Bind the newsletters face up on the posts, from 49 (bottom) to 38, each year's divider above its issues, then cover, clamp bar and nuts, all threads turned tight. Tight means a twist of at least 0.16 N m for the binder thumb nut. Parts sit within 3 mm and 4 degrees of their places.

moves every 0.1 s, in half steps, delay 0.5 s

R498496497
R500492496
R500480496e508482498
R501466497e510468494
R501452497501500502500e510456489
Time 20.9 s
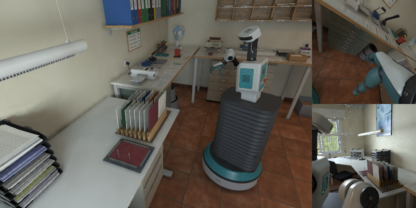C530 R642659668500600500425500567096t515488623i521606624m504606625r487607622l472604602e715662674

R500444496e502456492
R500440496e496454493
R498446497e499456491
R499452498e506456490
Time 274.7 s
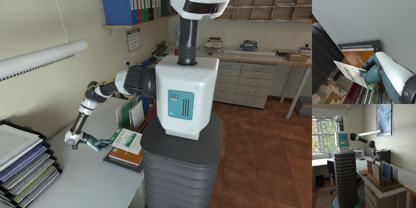C530 R421681447597495522506600496000t516539624i521553626m504551624r487547621l474553607e417595449

hold
R497502499497500499500
R497504499496500500500
R497506499492502502500
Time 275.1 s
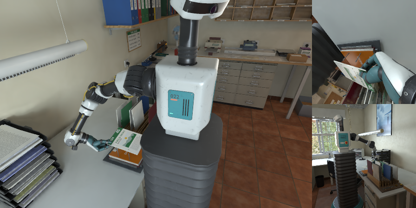C530 R420682447597495522506600497000t516539624i521553626m504551624r487547621l474553607e417596448

R496508498489504502500
R498508497488504503500
R499508498488502503500
R499506498490502503500
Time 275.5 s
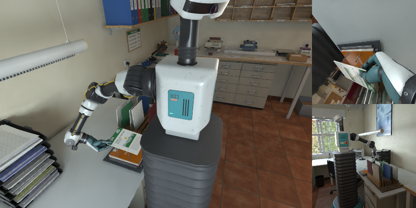C530 R420682447597495522506600496000t516539624i521553626m504551624r487547621l474553607e417596448

R499506498494502501500
hold
hold
hold
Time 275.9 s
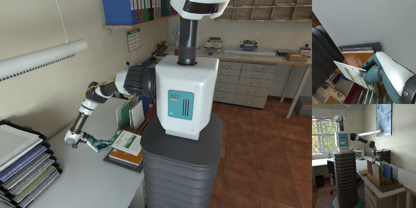C530 R420683447598499520504599489000t516539624i521553626m504551624r487547621l474553607e417596449

hold
hold
R497502499
R497504499501500497500
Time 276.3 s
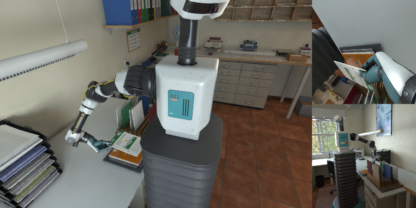C530 R421684447598501520502599485000t516539624i521553626m504551624r487547621l474553607e417595449

R497508499
R499512498
R497514499
R497518499
R496520500
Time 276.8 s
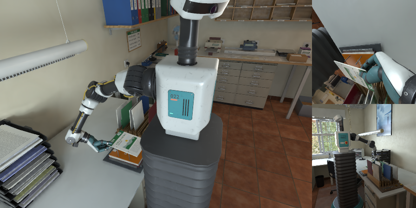C530 R421684447598501520502599485000t516539624i521553626m504551624r487547621l474553607e417595449

R497522499499500498500
R497522499
R497518499
R497514499
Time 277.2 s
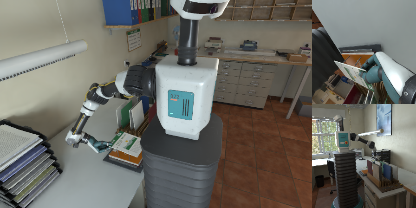C530 R421686447598500520503599485000t516539624i521553626m504551624r487547621l474553607e418598449

R499510498
hold
R497504499502500499500
hold
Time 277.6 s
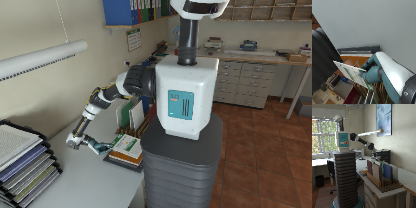C530 R421689447598500519504599484000t516539624i521553626m504551624r487547622l474553607e421604447

hold
R496506500
R495510499
R493514500501500502500
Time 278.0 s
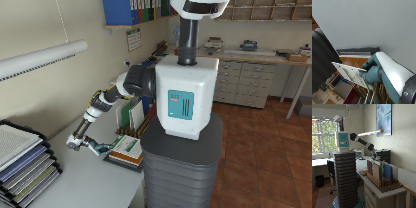C530 R421691447598499520504599484000t516539624i521553626m504551624r487547622l474553607e422607445

R493518500502498503500
R493520500502498508500
R491518501501498513500
R490512503501500518500
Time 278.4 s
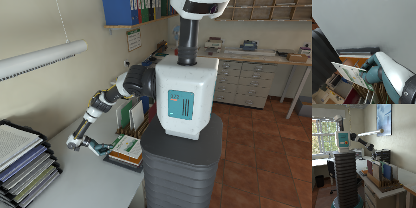C530 R421692447598499519504599485000t516539624i521553626m504551624r487547622l474553607e422608445

R492508502500500519500
R494504501498498517500
R495504499497498515500
R496504498498500513500
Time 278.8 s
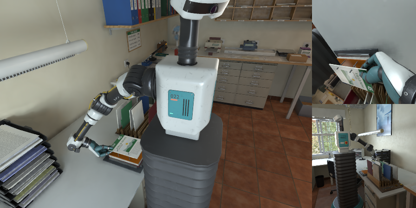C530 R420695447598501520502599485000t516539624i521553626m504551625r487548622l474553607e423610443

hold
R496502498499500503500
hold
hold
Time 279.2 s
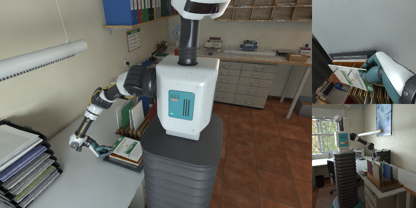C530 R420696447597513521490598485000t516539624i521552626m504551625r487548622l474553607e422603449

Rt499525488i498483492m500496498r501495498
R493502500t499509497i499494498m500499499r500498499
R488502503t500499500i498501500m500501500r500501500l500501500
R481502507499500503500t500498500i496504500m500504500r500504500l500503500
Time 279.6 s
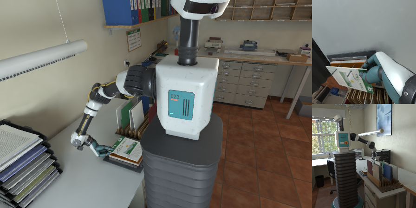C530 R420697447596519521484597484000t516539624i521552626m504551625r487548622l474553607e420598451

R469502511t500496499i500506500m500506500l500504500
R461500513499500503500t499494500i500509500m500509500r500512499l499507501
R459492510499496503500t499497500r501510499l499507502
R463484503497490502500i499503499m500504500l499506502
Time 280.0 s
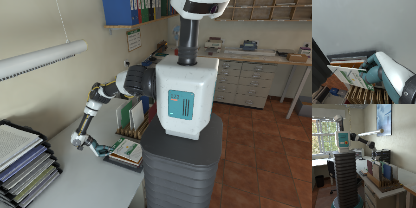C530 R420697447596519521484597484000t516538624i525552626m504551625r486549623l474553607e420598451

R478478487494480497500
R496476470491468489500
R515474451490452483500i500499500l500501500
R526474438488442479500
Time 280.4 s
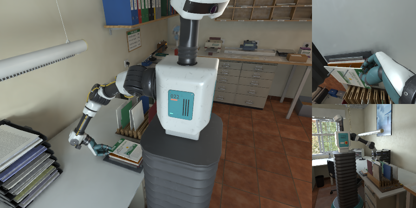C530 R416697449596521520483597483010t516534624i522559626m504558625r486554622l474557607e420600449

R528472433486436480500
R525470432485434483500
R519468431486434488500
R514464429485432490500
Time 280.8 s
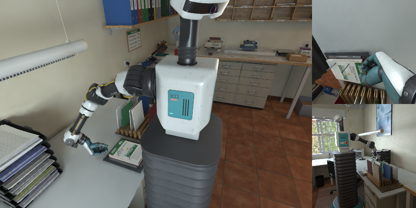C530 R411693448593520531487596477014t515532624i521562625m504561625r487562622l473563609e417598447

R506460427483434494500
R499460424481436495500
R487464419474444495500
R475470415465452488500
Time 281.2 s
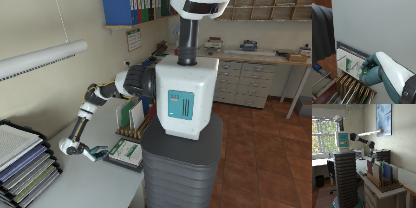C530 R416686437574514565510594468014t515533624i521561625m504561625r487562622l473563609e416598446

R460478408458460480500
R450484404453464475500
R445486403447468473500
R441484400443468474500
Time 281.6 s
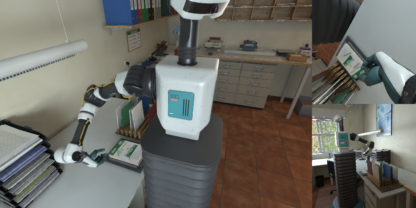C530 R417679424539521590529590467014t515533624i521561625m504561625r487562622l473564609e415599444

R441480400442468476500
R441474400441468479500
R442468402440468482500
R444464401438468485500
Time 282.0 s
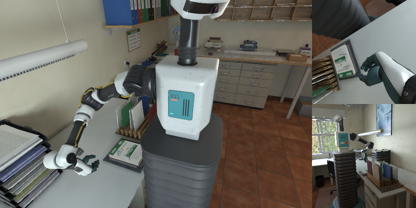C530 R410674407515543589549575455014t515533624i521561625m504561625r487562622l473564609e413600438

R445458403438468490500
R445452403439468494500
R445446403438468497500
R447440406437468500500
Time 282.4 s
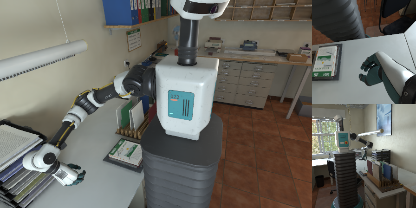C530 R398671387507573568571545445014t515533624i521561625m504561625r487562622l473564609e409600430

R448434408435468504500
R447428410437470507500
R448420412436472510500
R450418418437474512500
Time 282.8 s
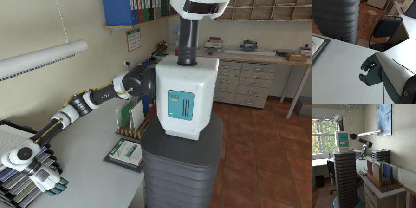C530 R388663367502594534585516450014t515533624i521561625m504561625r487562622l473564609e405598423

R456420429441476514500
R462428439450480513500
R470446457464486510500
R478464471476492507500
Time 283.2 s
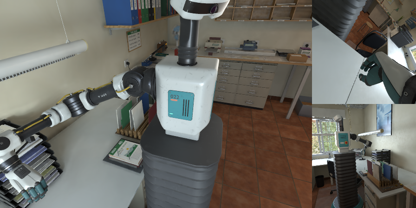C530 R378650347497600491594500466014t515533624i521561625m504561625r487562622l473564609e403594417

R486484485489496504500
hold
hold
R494502497
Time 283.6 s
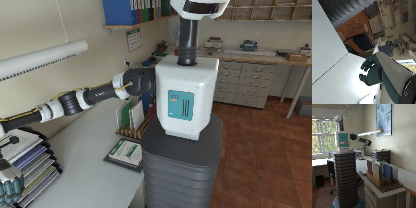C530 R371634332493588453598498482014t515533624i521561625m504561625r487562622l473564609e400591413

hold
B499500500
B494501499
B487503499
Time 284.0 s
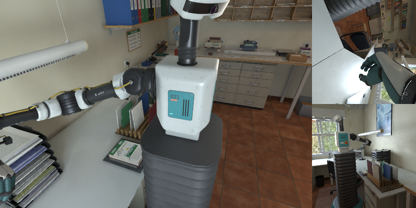C530 R368628329492582443599500487014t515533624i521561625m504561625r487562622l473564609e400590412

B479504498
B472505496
B465506495
R516488504498500501500 B457508494
B451510494
B447511493
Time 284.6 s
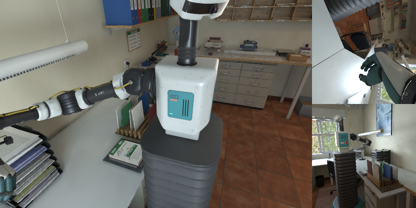C530 R368629330492582444599500486014t515533624i521561625m504561625r487562622l473564609e401589415

B442511493
B439512492
B435513492
B432513492
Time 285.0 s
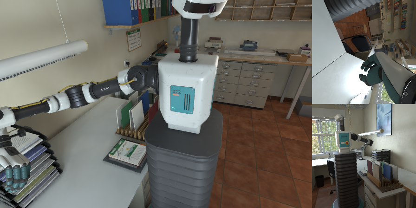C530 R374629343492582444599500485014t515533624i521561625m504561625r487562622l473564609e408587430

B430513492
B427515491
B426515491
B427514491
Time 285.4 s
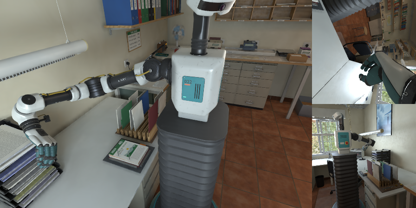C530 R386629368491582444599500483014t515533624i521561625m504561625r487562622l473564609e421588453

B427514491
B428514492
B430514492
B433514492
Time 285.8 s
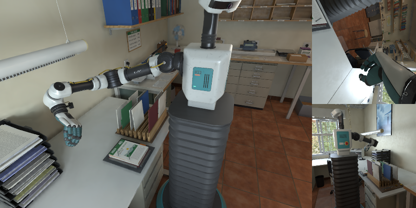C530 R401629397489582444598500481014t515533624i521561625m504561625r487562622l473564609e438588481

B435513492
B439512493
B445511494
B450510494
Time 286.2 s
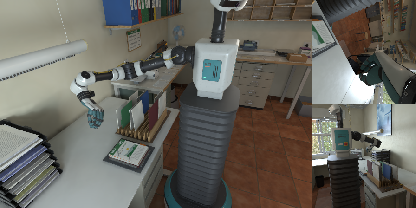C530 R417629427488582444598500478014t515533624i521561625m504561625r487562622l473564609e456588510

B455508494
B461507495
B468506497
B474505497
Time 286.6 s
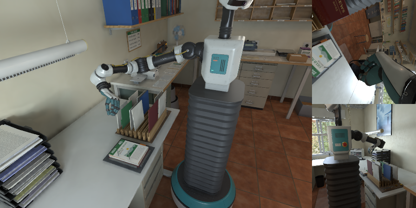C530 R432628454486582444597500476014t515533624i521561625m504561625r487562622l473564609e473588535

B481504498
B489503498
B495501499
B496498500
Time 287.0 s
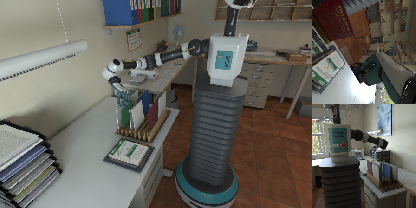C530 R443629472486582444597500474014t515533624i521561625m504561625r487562622l473564609e485588553

B493496500
B487493498
B481491497
B476488497
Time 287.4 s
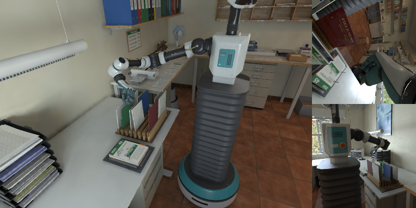C530 R448629480485582444597500474014t515533624i521561625m504561625r487562622l473564609e491588561

B471486497
B467484496
B464483495
B461481495
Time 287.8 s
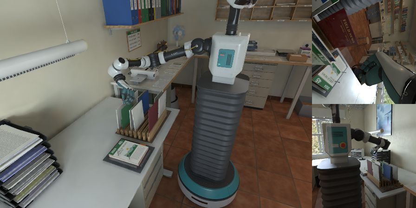C530 R447629483485582445596500474014t515533624i521561625m504561625r487562622l473564609e491588565

B458479495
B457478494
B455478494
B453477494
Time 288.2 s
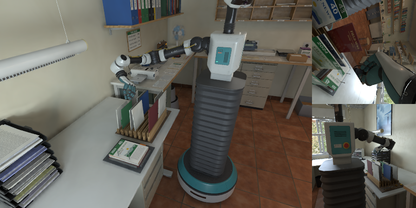C530 R447629498485582445596500473014t515533624i521561625m504561625r487562622l473564609e491588579

B454477494
B455478494
B457479495
B459480495
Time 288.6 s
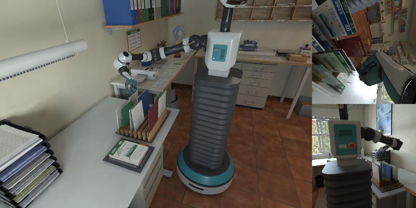C530 R447629520484582445596500471014t515533624i521561625m504561625r487562622l473564609e492588600

B461481495
B465483495
B468484496
B473487497
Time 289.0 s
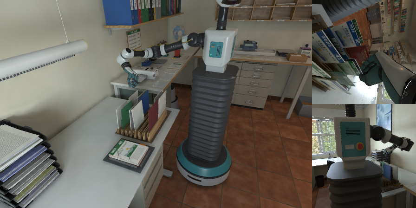C530 R447629544483582445595500469014t515533624i521561625m504561625r487562622l473564609e494588623

B477489497
B483492498
B488494498
B494497499
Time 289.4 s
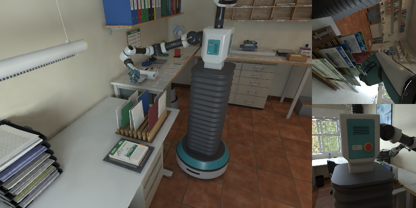C530 R448629565482582446595500468014t515533624i521561625m504561625r487562622l473564609e496588643

hold
hold
R502508496
R503518501499498498500
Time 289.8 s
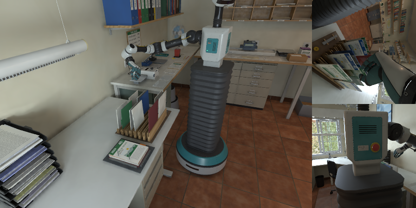C530 R448629578481582446594500467014t515533624i521561625m504561625r487562622l473564609e497588655

R504538502498498497500
R504552502498498497500
R504570500500496496500
R505578497499496494500
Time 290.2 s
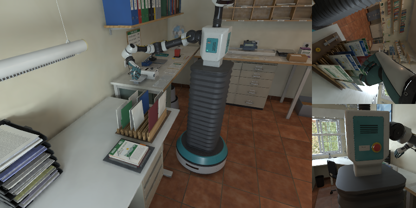C530 R448629579481582446594500467014t515533624i521561625m504561625r487562622l473564609e497588657

R507576496499496494500
R506570499500498496500
R505554501
R505544501
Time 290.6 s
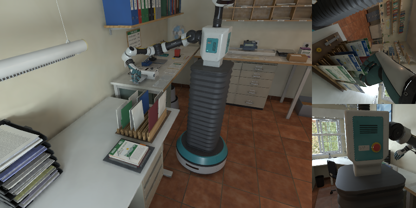C530 R448636579483582445595498468014t515533624i521561625m504561625r487562622l473564609e498592654

R501532502500500500500
R501526502
R500520500
R501516502
